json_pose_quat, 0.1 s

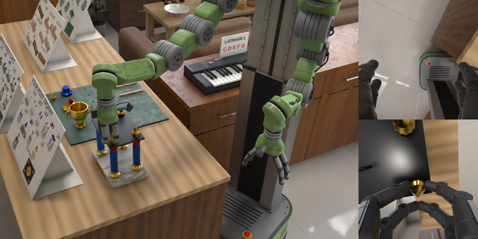R 683 -220 971, 0 0 -100, 53 85 0, 19, tips 18 -18 145, 18 17 145, -18 5 141, -18 -5 141. L 383 252 908, 0 0 -100, 0 -100 0, 126, tips 18 74 147, 18 -74 147, -18 -74 147, -18 74 147. Base. Camera 1533 730 1956, -65 -49 -58, -63 78 4
{"right": {"position": [0.683, -0.220, 0.971], "rotation": [0.000, -0.275, -0.961, 0.001], "gripper": 0.019, "thumb": [0.018, -0.018, 0.145], "index": [0.018, 0.017, 0.145], "middle": [-0.018, 0.005, 0.141], "ring": [-0.018, -0.005, 0.141]}, "left": {"position": [0.383, 0.252, 0.908], "rotation": [0.000, 1.000, 0.000, -0.001], "gripper": 0.126, "thumb": [0.018, 0.074, 0.147], "index": [0.018, -0.074, 0.147], "middle": [-0.018, -0.074, 0.147], "ring": [-0.018, 0.074, 0.147]}, "base": [0.000, 0.000, 0.000]}

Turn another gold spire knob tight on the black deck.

{"right": {"position": [0.682, -0.224, 0.972], "rotation": [0.001, -0.381, -0.925, 0.001], "gripper": 0.005, "thumb": [0.018, 0.005, 0.134], "index": [0.020, -0.016, 0.127], "middle": [-0.018, -0.014, 0.130], "ring": [-0.018, 0.014, 0.130]}, "left": {"position": [0.384, 0.252, 0.908]}}
